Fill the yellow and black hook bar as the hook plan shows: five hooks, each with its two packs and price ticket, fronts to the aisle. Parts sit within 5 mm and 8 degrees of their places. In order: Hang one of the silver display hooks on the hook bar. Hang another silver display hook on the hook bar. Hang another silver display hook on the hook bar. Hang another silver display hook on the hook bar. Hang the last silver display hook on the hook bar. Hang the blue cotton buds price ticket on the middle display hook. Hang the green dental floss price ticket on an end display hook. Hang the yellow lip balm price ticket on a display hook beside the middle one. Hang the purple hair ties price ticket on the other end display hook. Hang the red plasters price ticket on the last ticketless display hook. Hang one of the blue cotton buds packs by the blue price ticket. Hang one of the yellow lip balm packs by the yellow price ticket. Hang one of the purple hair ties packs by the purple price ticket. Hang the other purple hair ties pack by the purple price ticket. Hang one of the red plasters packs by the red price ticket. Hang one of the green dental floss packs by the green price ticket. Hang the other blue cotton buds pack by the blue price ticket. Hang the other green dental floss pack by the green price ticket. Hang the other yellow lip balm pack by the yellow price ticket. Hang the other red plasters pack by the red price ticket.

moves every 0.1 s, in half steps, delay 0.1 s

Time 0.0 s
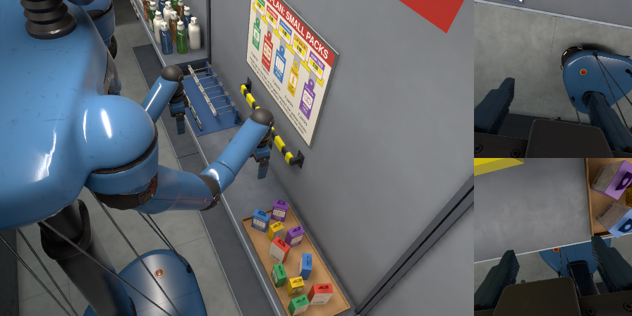C549 R532752462500600500536500407094e489699395 L456752514500600500536500407094e419716447

hold
B500502500
B499507500
B499515499
B498522499
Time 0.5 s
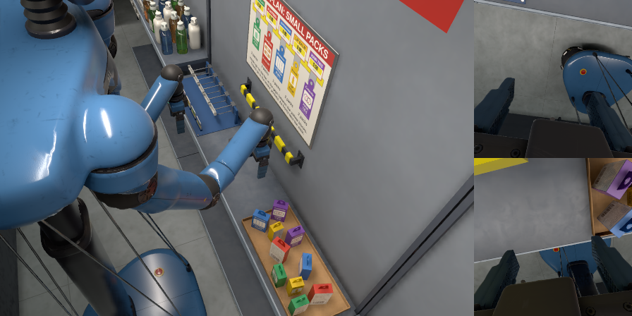C549 R531752464500600500536500407094e488699396 L455752516500600500536500407094e418716449

B498528499
B497534499
B497539499
B496543499
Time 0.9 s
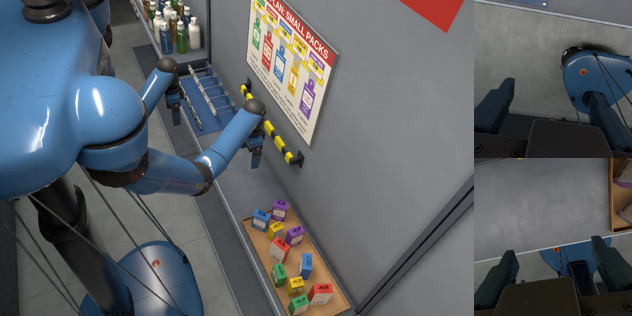C549 R525752476500600500536500407094e483699407 L450752528500600500536500407094e413716459

B496546499
B496549498
B496551498
B496551498
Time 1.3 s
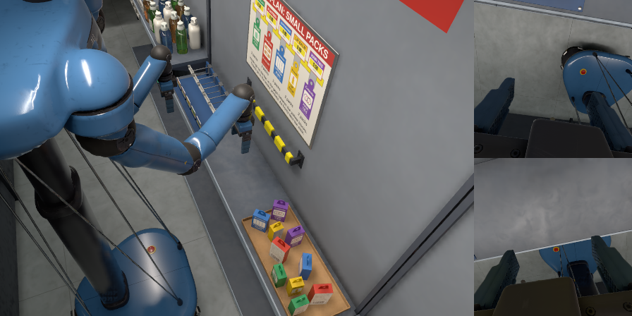C549 R516752494500600500536500407094e474699425 L441752547500600500535500407094e404716478

B496550498
B496548499
B496546499
B496541499
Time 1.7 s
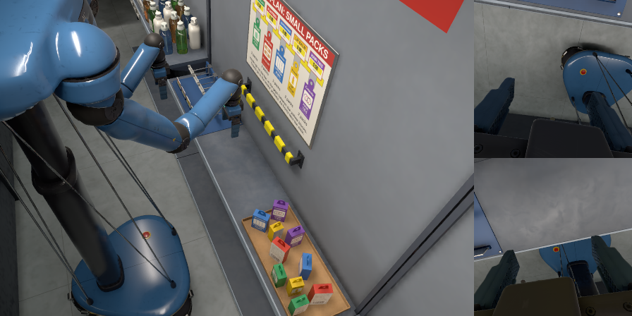C549 R507752514500600500535500406094e464699445 L432752567500600500535500406094e395716498

B497536499
B498531499
B498526499
B498519499
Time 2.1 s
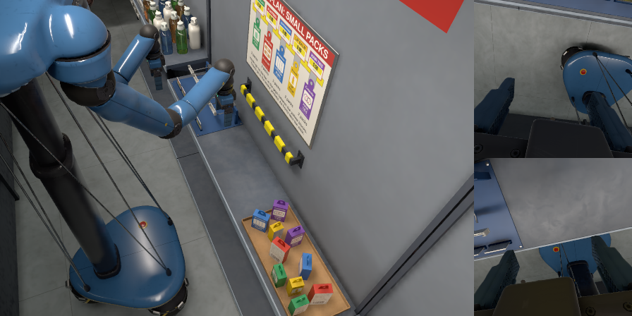C549 R500752528500600500535500406094e457699460 L426752581500600500535500406094e388716513

B499511499
B500504500
hold
hold
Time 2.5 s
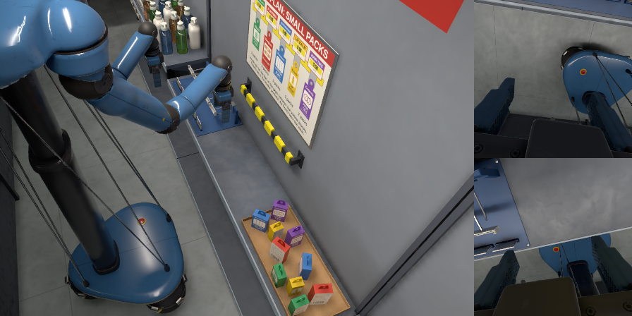C549 R499752532500600500535500406094e455699465 L424752585500600500535500406094e386716518

hold
hold
hold
hold
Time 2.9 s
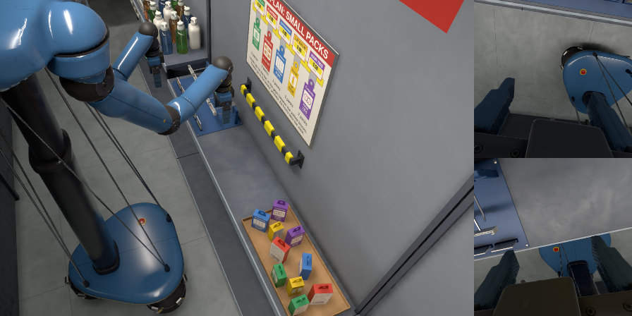C549 R499752531500600500535500406094e455699465 L424752585500600500535500406094e386716518

hold
hold
hold
R500510500e500510500 L500510500e500510500
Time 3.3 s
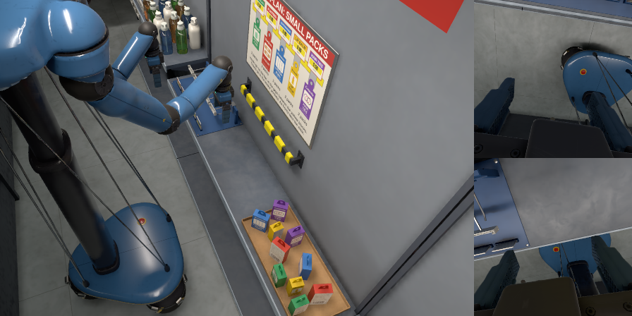C549 R499752531500600500535500406094e455699465 L424752585500600500535500406094e386716518

R500526500e500526500 L500526500e500526500
R498540501e500538500 L500540500e499538498
R500548500e500542500 L500548500e499540498
R500548500e500542500 L500548500e499540498
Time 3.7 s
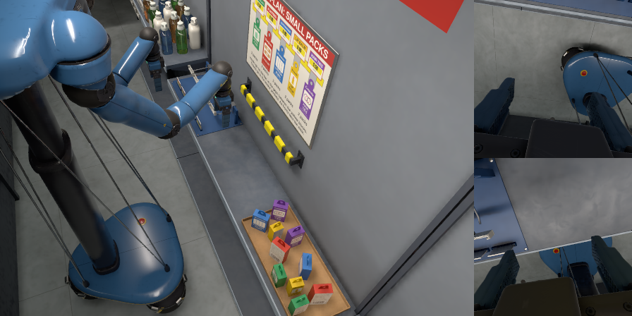C549 R499759531500600500535500406094e455704465 L424759585500600500535500406094e386721518

R500542500e500540500 L500542500e499540498
R500532500e500540500 L500532500e501540502
R500518500e500532500 L499518498e502534504
hold
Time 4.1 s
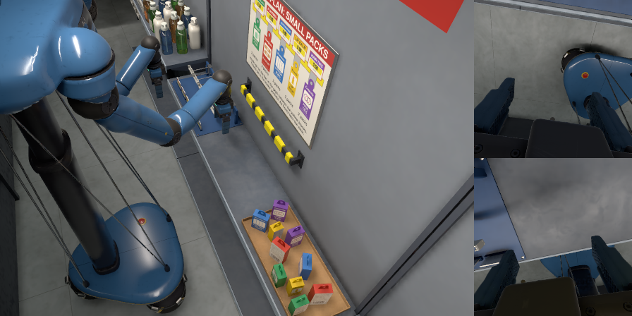C549 R499768531500600500535500406094e455713465 L424768585500600500535500406094e386730518

hold
hold
hold
R500500496 L502502499500500500460
R503498486 L514502498501500497460
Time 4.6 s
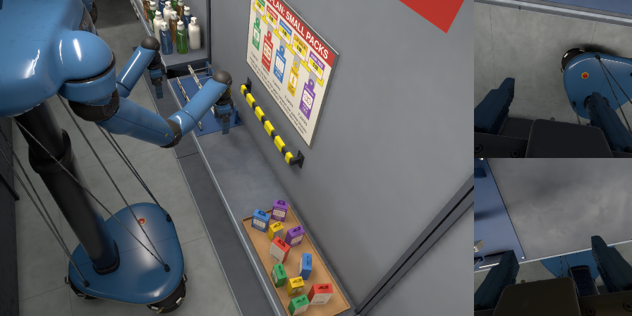C549 R499768531500600500535500406094e455715465 L424768585500600500535500406094e386732518

R505496470501502497500 L531502496503500492460
R507494443502502495500 L559504491506498487500
R511492416501502493500 L585506487506498483460
R515488403503504490500 L601506483508498482463
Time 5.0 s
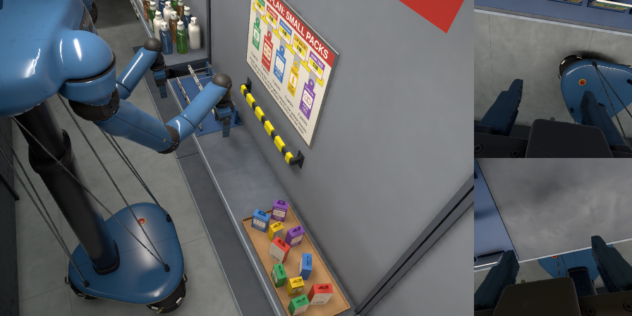C549 R500767524502600501534500406094e453719459 L432769584505600502535500406067e386732518

R515488399503504490500 L605506483510498481500
R514488397503504490500 L608508484508498482500
R514488397503504490500 L608508484504498483500
R515490399501502491500 L605508483503500486500
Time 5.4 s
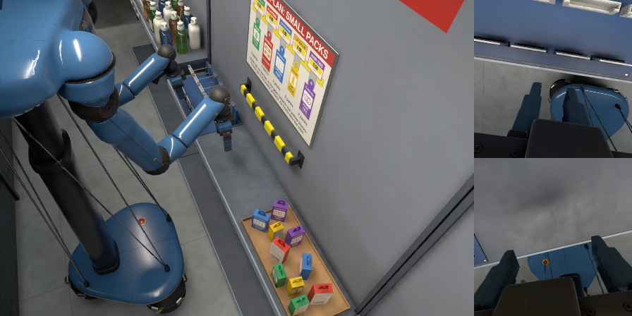C549 R503764502509600503531500405094e446727443 L454770580518598508537501407030e388732522

R515490399501502491500 L604508484504500488500
R514488397501504493500 L605506483504500490500
R514488397500502496500 L605506483504498490500
R514488397500502496500 L602506485504498490500
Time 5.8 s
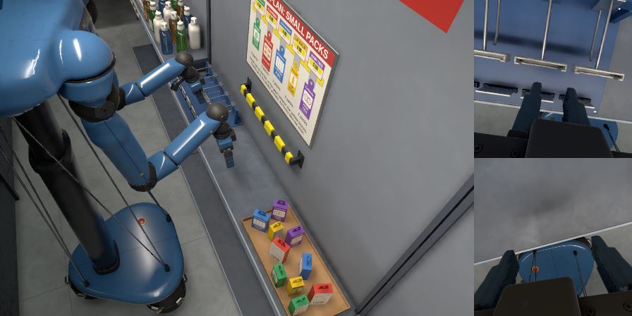C549 R506761480516599505529500404094e437731430 L478772576526596511537500407030e396731527

R514488397500502496500 L594506486503500490500
R514488397500502496500 L569504489501500493500
R514488397498502496500 L543502494502500495500
R514488397498502496500 L518500497
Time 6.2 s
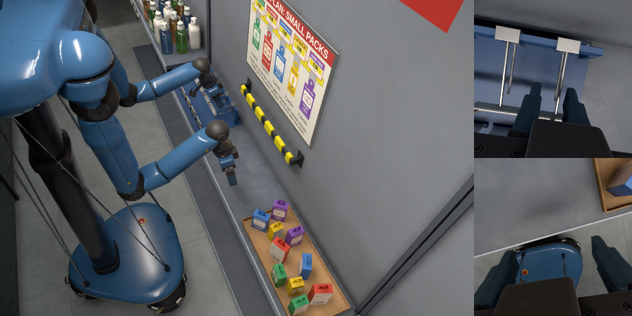C549 R509759457519598506528501404094e430732423 L497774572532594513538500408030e407729531

R514488397500502496500
R514488397500502494500 L500498500
R514488397
R514488397500502496500
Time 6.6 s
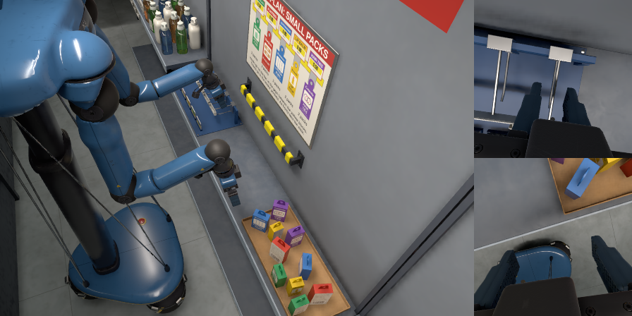C549 R511756434522597507527500404094e426732421 L499774572533593514538500407030e408729531

R516488396500502496500
R516488396498502496500
R516488396498502496500
R514488402500502496500
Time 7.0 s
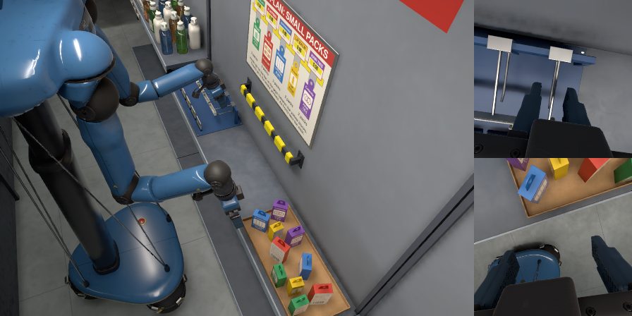C549 R514753411525596507526500404094e429732420 L500774572533593514538500407030e408729531

R513488409500502496500
R511492431
R509494458
R503496481
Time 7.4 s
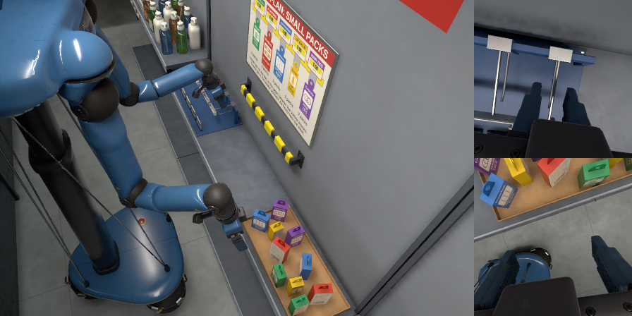C549 R516751392528596508525501403094e435731417 L500774572533593514538500407030e408729531

R500498496
hold
R500500500
L500500500
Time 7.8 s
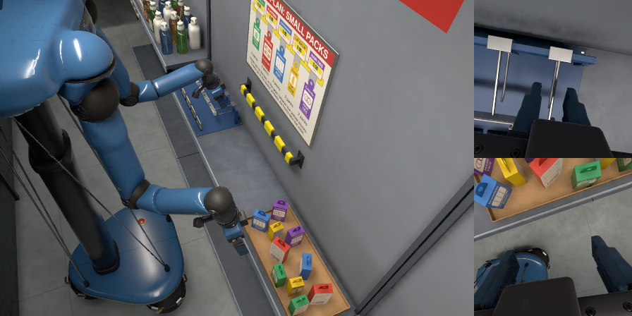C549 R517750390528596507525500403094e436731416 L500774572533593514538500407030e408729531

L505508502
L512520504500498500500
L519534505
L523542508500498500500
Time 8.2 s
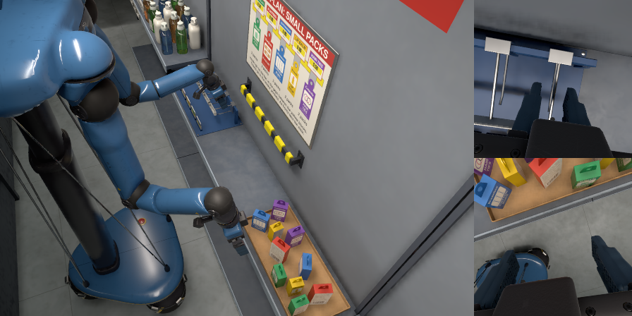C549 R517750390528596507525500403094e436731416 L501776572533593514539500408030e409729532

L520542507
L515534505
L507524501
L503514501
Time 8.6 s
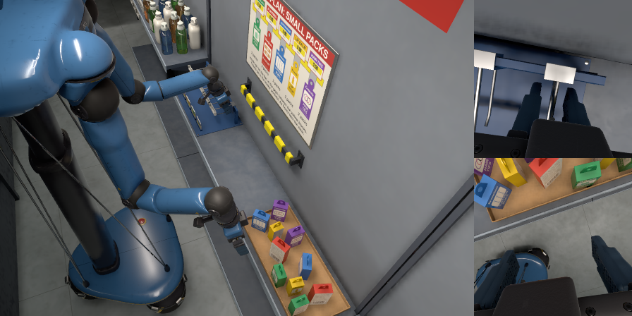C549 R517750390528596507525500403094e436731416 L505785574532594514539500408030e413728533

L501506502
hold
L500500500
L500500500500500500470
hold
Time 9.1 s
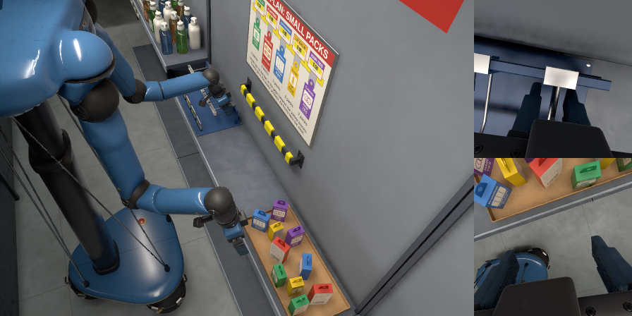C549 R517750390528596507525500403094e436731416 L506787574533593514539500408030e414727533

hold
hold
hold
hold
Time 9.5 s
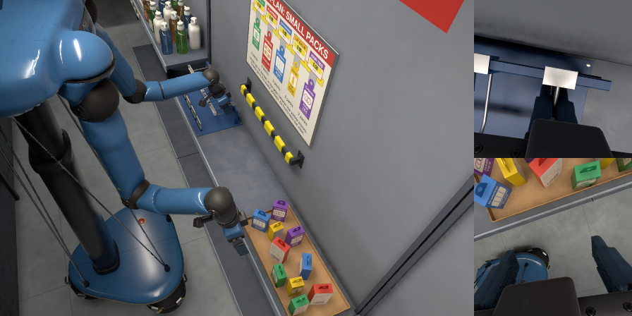C549 R517750390528596507525500403094e436731416 L506787574533593514539500408008e414727533

L500498500
L500492500
L499484498
L497470497
L491462493
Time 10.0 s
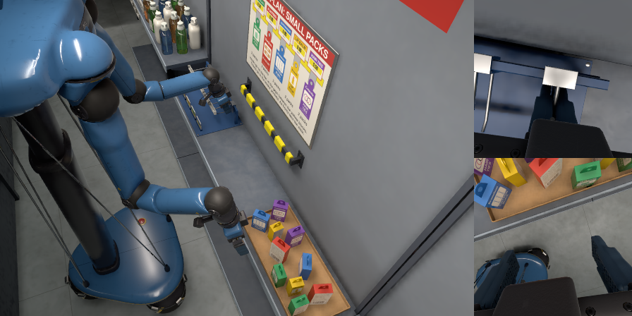C549 R517750390528596507525500403094e436731416 L506786574533593514539500408008e414727533

L477454479
L471450464
L486454443
L509458425
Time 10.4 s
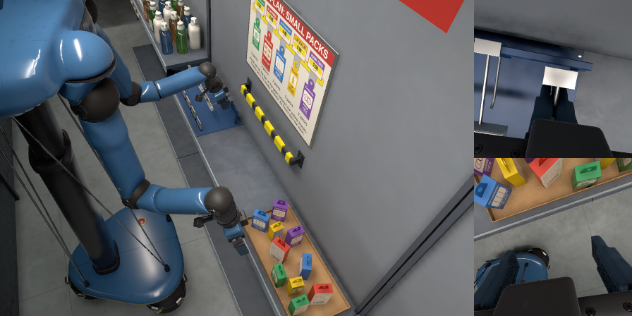C549 R517750390528596507525500403094e436731416 L502776570533593514539500408008e409729531

L528460415
L539462409
L542464407
L542462405
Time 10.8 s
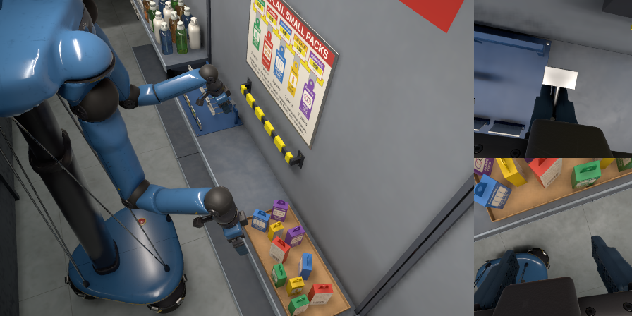C549 R517750390528596507525500403094e436731416 L506767551533593515539501408008e410729527

L540462406498500501500
L538462407
L540462406
L540464408
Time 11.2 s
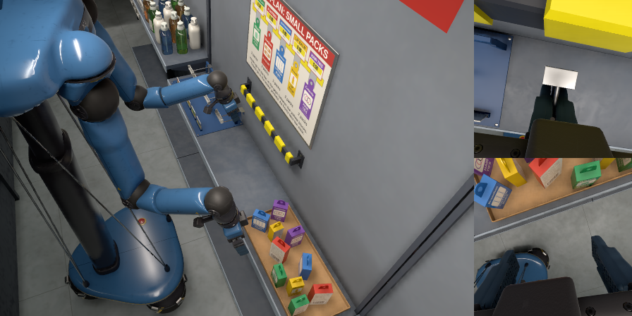C549 R517750390528596507525500403094e436731416 L515759530532594514540500408008e419726522

L540462408498502501500
L540462406
L540462406498500501500
L540462406
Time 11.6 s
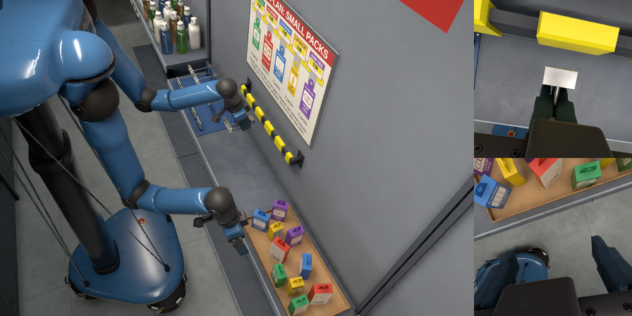C549 R517750390528596507525500403094e436731416 L524751510532594514539500408008e430721515

L540462406
L540462406
L540462408
L540460408
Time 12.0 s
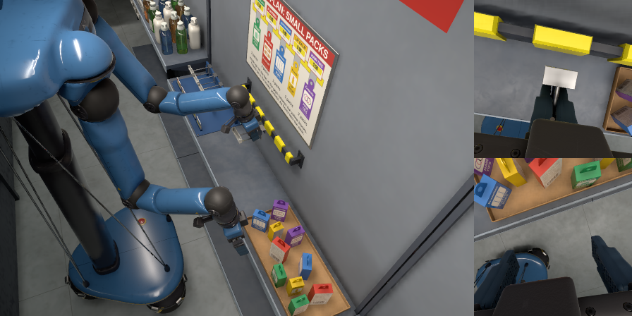C549 R517750390528596507525500403094e436731416 L532742489531594514540500408008e442712504

L539462409498500501500
L536464412
L528470430
L519480456
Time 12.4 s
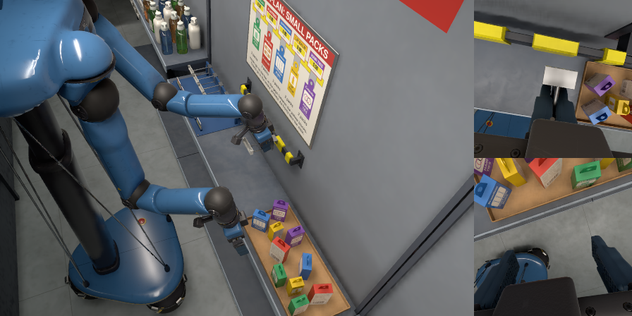C549 R517750390528596507525500403094e436731416 L541734468531594514540500408008e452698493

L508490482
L502496495
hold
hold
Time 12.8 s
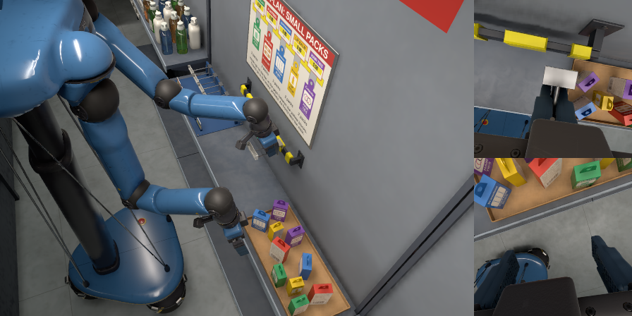C549 R517751390528596507525500403094e436731416 L544732462531594513540500408008e455693489

L509498505
L517496510501502502500
L528496515
L531498518
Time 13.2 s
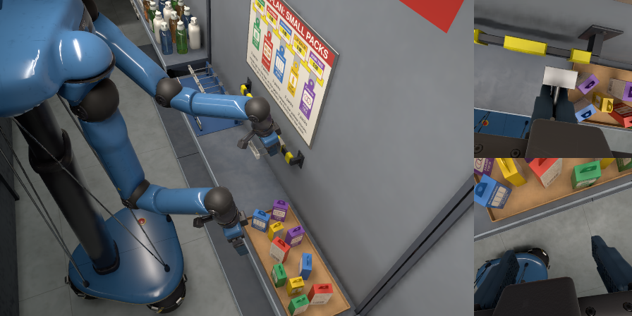C549 R517750390528596507525500403094e436731416 L546731463531594513539500408008e457691489

L523504514
L511514506
L503518501
L500518500
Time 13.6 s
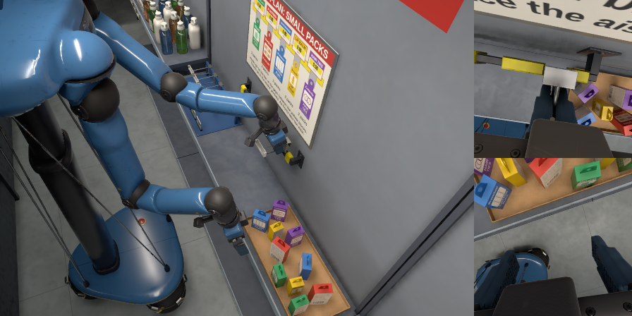C549 R517751390528596507525500403094e436731416 L551733466530594513539500408008e460686490

L501520502
L503520501
L503518501
L500518500
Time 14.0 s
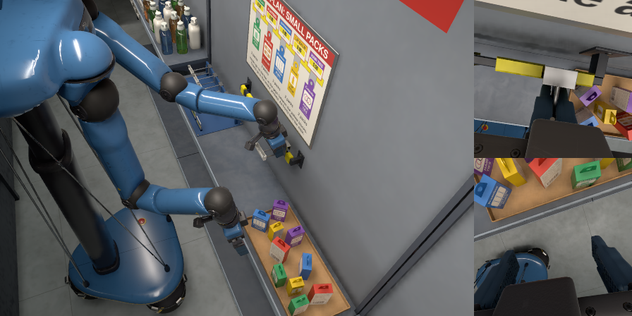C549 R517750390528596507525500403094e436731416 L551738466530594513539500408008e460686490

L500522500
L500524500501500497500
L500518500
L500514500
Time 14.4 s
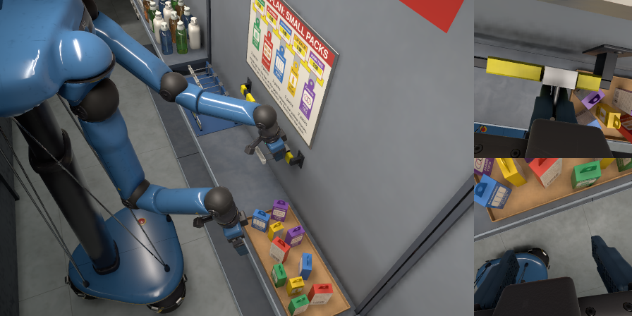C549 R517750390528596507525500403094e436731416 L551742466531594513539500408008e460687490

L500506500
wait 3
L500498500500500500522
hold
hold
